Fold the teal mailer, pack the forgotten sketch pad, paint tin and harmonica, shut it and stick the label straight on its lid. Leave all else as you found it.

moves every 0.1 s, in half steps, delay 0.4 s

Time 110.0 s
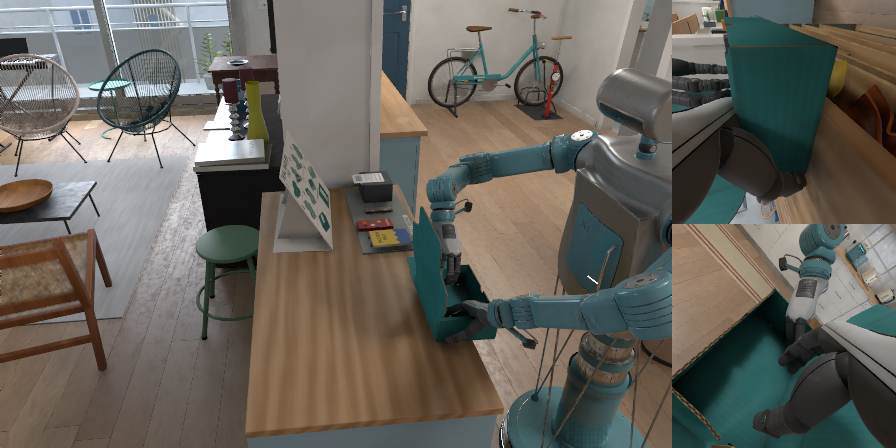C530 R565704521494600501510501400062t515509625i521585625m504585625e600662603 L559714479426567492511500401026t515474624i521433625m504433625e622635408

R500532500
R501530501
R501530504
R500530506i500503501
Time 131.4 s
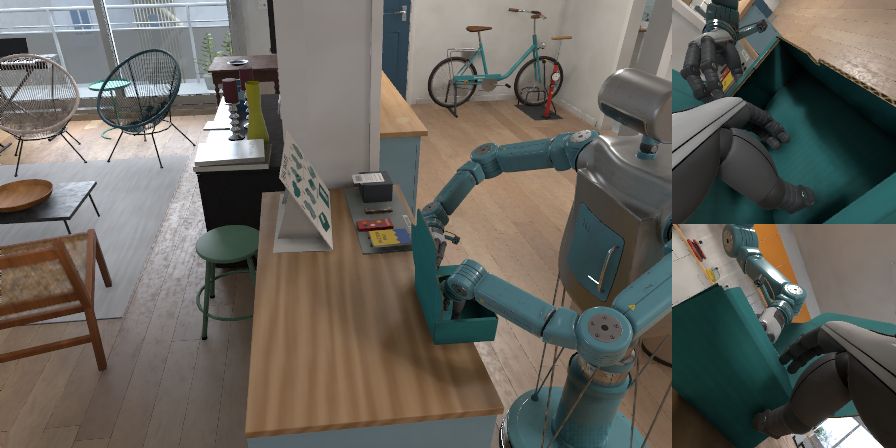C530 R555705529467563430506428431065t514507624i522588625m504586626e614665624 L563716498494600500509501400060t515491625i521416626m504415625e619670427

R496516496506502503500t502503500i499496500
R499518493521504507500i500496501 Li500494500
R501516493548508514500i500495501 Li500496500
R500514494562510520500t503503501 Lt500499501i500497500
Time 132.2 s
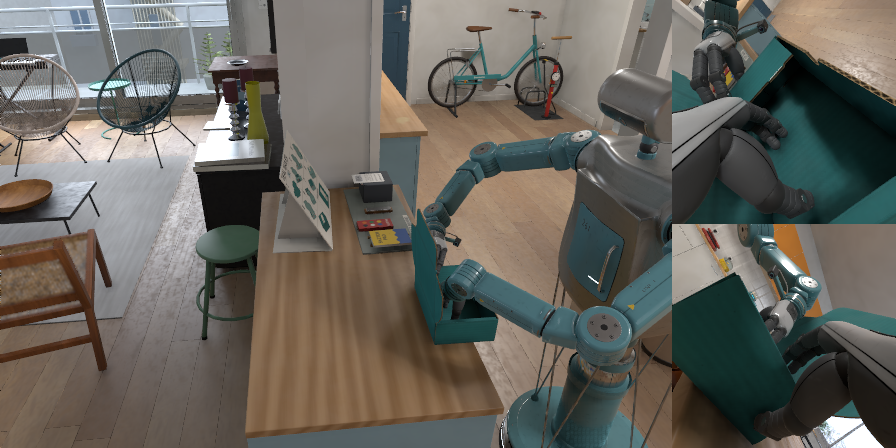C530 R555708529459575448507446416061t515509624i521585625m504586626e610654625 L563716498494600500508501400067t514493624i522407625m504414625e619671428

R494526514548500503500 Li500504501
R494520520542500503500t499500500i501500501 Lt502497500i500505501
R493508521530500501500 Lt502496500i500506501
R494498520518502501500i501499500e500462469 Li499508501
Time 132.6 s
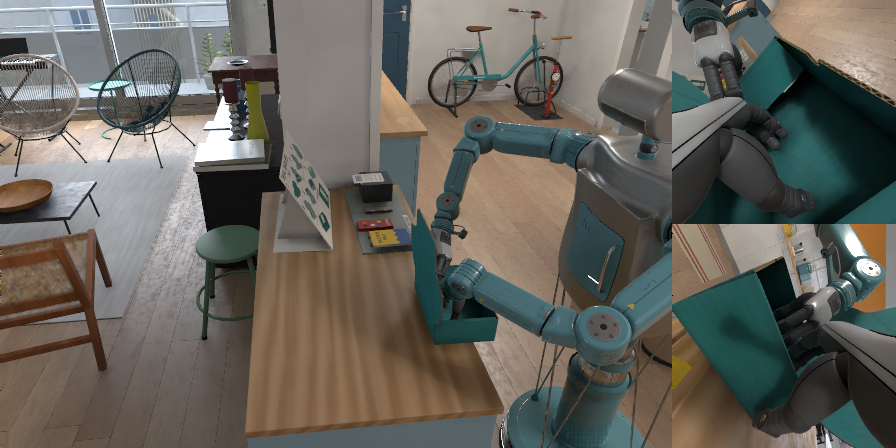C530 R555711530452585480509481402061t516509624i521584625m504586626e600630613 L563716498494600500508500400067t514494624i521408625m504416625e618670428

R493494518514502500500e504482496 Li499509500m500498501e503504500
R490490518514500500500e506488506 Lt503495500i499510500
R493488521514500500500i500494500e506488506 Lt503494500i499511500
R497492523513500499500i499491500e506486503 Lt503493500i499512500m500497501
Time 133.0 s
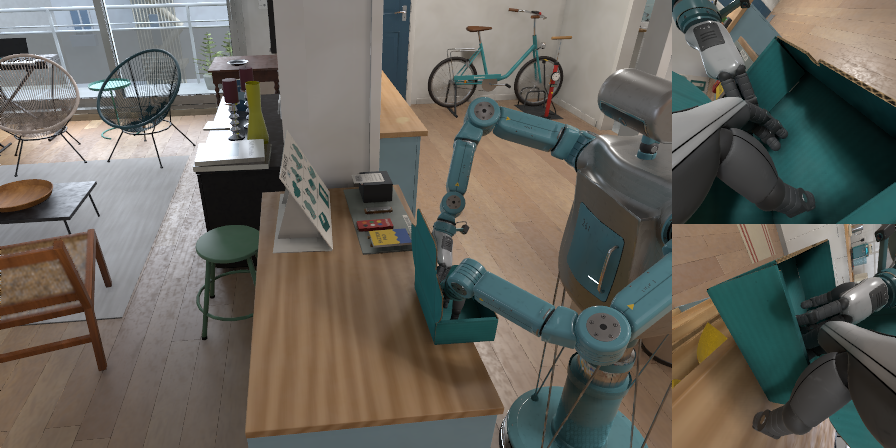C530 R554713535449586502509508401063t515508624i522587626m504586626e598616600 L563716498494600500508500400067t514494624i521408625m504416625e618671428

R496492524508500500500i499487500m500495499e507486507
R494496523i499486500m500494499e506492508 Li500510501
R493498518i499484500m500493499e506494511 Lt503497501
R492500514i499483500e503500508 Lt503500501m500501500
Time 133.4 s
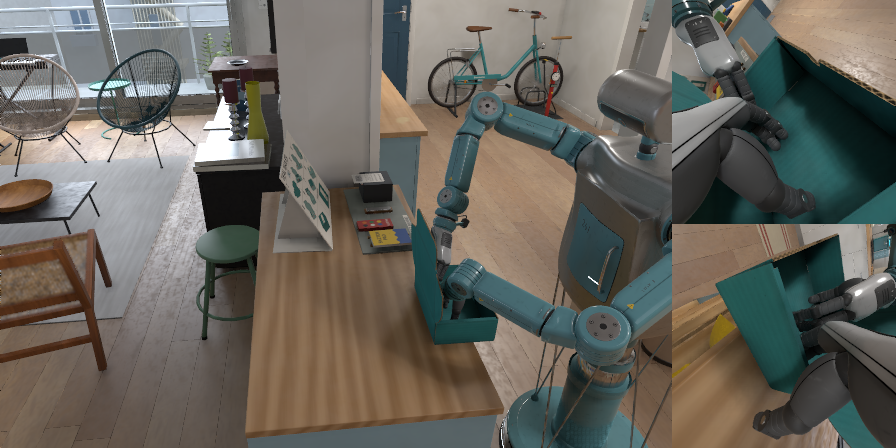C530 R554711538449586511508517402068t515508624i522593625m504590626e599613601 L563716498493600500508501400065t514493624i521412625m504414625e618670428

R493502510i499483500m500494499e501500504 Lt502503501i501506500
Ri499483500e501498501 Lt502506501m500502500
Ri499483500e500504503 Lt502507501i502504500m500501500
Ri499483499m500497500 Lt501508500
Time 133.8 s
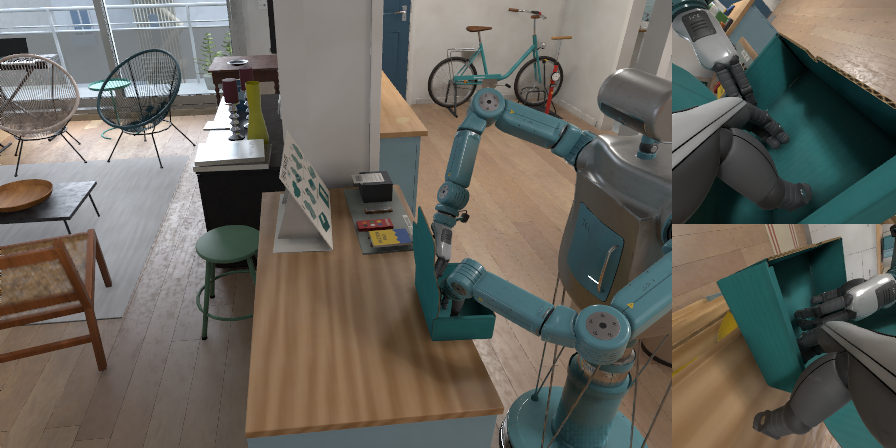C530 R554709541449585513509520402066t515508624i522591625m504587625e600612602 L563716499493600500509501400055t516485624i520417626m504413626e618670428

Lt501508500i501502500m500501499
Ri499485499m500500501 Lt501507500i501501500
Rm500503501 Lt501505500i501501500
Li501501501
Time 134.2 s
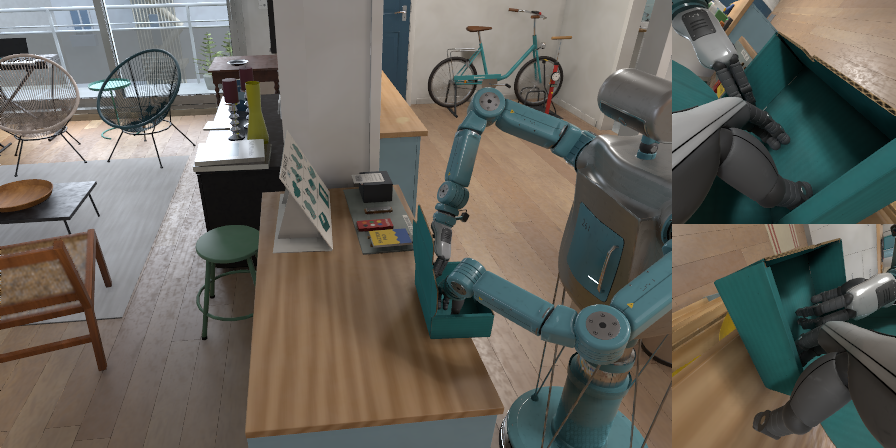C530 R554709542449585513509520402061t515508624i521587625m504583624e600612602 L563716499493600500509500400056t516487625i521419625m504414626e618670428

Lt501502500
Ri499489499m500501500 Lt501500500i500503501
R494504503i499490499m500501500
R494514497494502500500i499491499 Lt500499500
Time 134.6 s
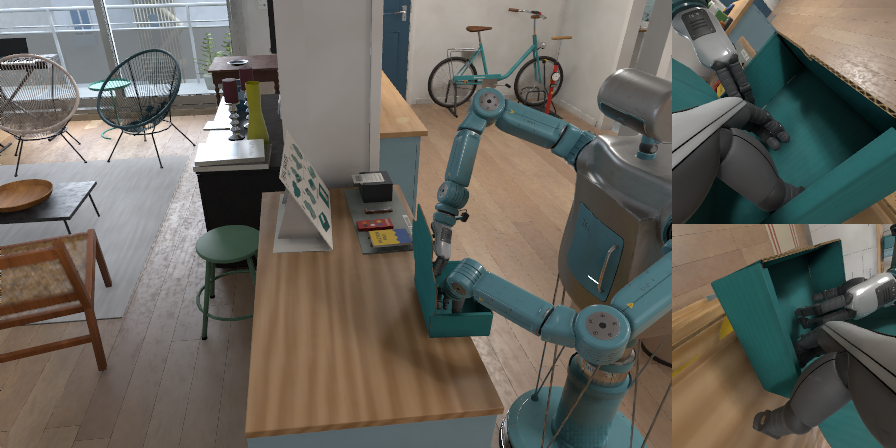C530 R554709542449585513509520402060t515508624i521583625m504583625e600612602 L563716499494600500509501400064t516494624i522415625m504415625e618670428

R496522493489504500500
R496526493487506499500i500494500 Lt500498500
R496528493487506499500i501498501
R497526489489504500500i501500501 Lt500497500i500502501
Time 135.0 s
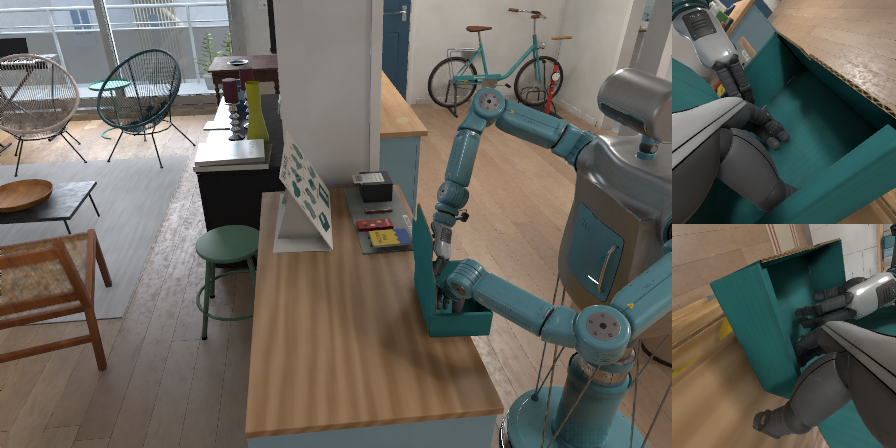C530 R554710542449585512508519402060t515509624i520581625m504585625e599614604 L563716499494600500509501400064t516495624i521415625m504415625e618670428

R497522489489502500500i501502500 Lt500496501
R496512493i501503500
Ri502507501 Lt500496501
Ri502509501 Lt500496500
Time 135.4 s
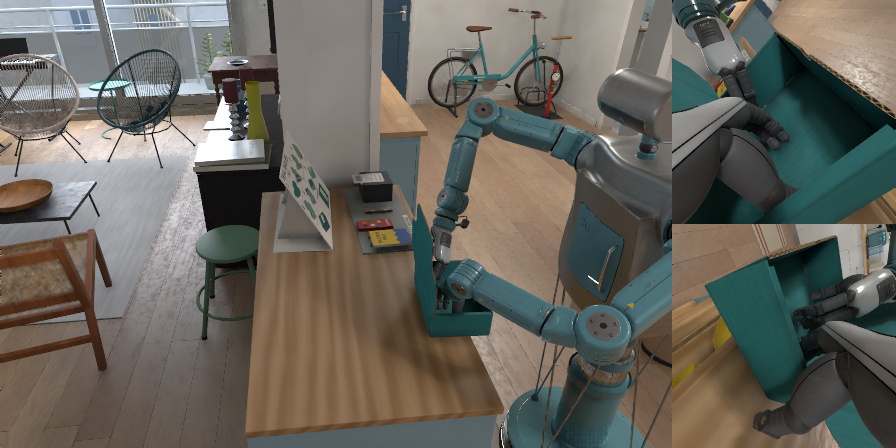C530 R554714539450587507505510401058t515509624i520577625m504585625e599625610 L563716499494600501509501400064t515494624i521415625m504415625e618670428

Ri502510501 Lt500495500
Rt500502500i501501500m500498500 Li501503501
Rt500505500m500495500
Rt500505500m500495500 Lt500495500
